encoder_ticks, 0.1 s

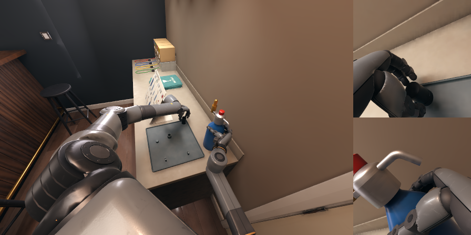R joints 15 2 -46 76 -71 -37 170, 610 112 177, 66 73 -20, 74 -67 1, 80, tips 28 -7 124, 27 85 125, 6 94 125, -17 93 121. L joints 38 58 -52 73 66 -36 9, 668 375 60, -1 -1 -100, -97 22 1, 46, tips 17 -15 124, 26 -78 125, 6 -78 125, -13 -40 66. Torso joints 792. Base. Head 36 44. Camera 112 46 691, 58 42 -70, 58 -81 0
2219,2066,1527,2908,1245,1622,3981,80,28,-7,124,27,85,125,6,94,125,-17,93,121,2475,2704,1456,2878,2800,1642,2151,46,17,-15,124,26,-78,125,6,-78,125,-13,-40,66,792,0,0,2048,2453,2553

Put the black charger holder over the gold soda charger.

2223,2065,1527,2883,1245,1625,3994,66,20,33,125,25,58,121,6,79,123,-16,86,121,2480,2689,1452,2855,2805,1647,2138,39,17,-19,124,27,-75,125,6,-75,125,-13,-40,66,791,0,0,2048,2452,2553
